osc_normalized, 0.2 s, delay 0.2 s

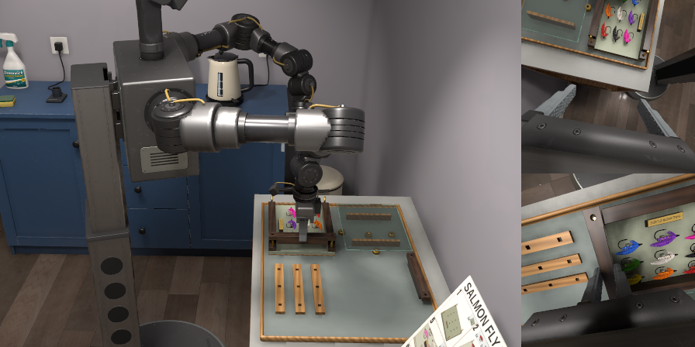R 412 -217 894, 0 0 -100, 27 96 0, 21. L 527 148 973, -12 -43 -90, -96 27 0, 110. Base. Camera -81 -1517 1850, 24 84 -48, 96 -26 1

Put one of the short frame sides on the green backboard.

[-0.005, 0.005, -0.012, 0.000, 0.000, 0.000, 1.00, 0.000, 0.000, 0.000, 0.000, 0.000, 0.000, -1.00, 0.000, 0.000, 0.000]
